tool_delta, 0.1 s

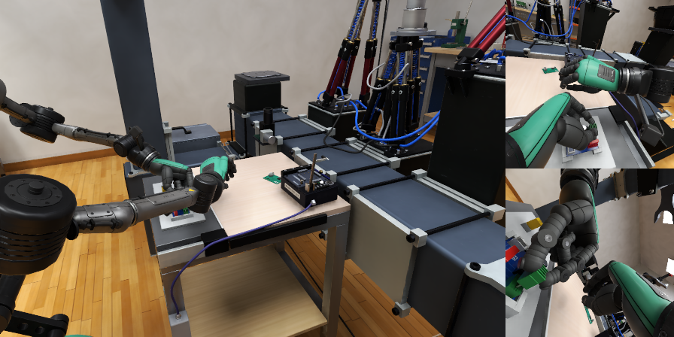R -92 407 805, 34 68 65, -29 -58 76, 3, tips 15 38 124, 21 56 125, 4 56 125, -12 56 122, -28 59 110. L -187 418 726, 27 67 -69, -92 -2 -38, 0, tips 15 -35 124, 16 -56 125, 7 -45 63, -10 -43 56, -22 -42 51. Base. Camera 1221, -1 42 91, 100 3 0

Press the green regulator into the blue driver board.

R500500500500500500499t500500500i500500499m500500500r500501500l500500500 L497501503500500500499t503485495i502514494m500500501r500500500l500500500 B500500500
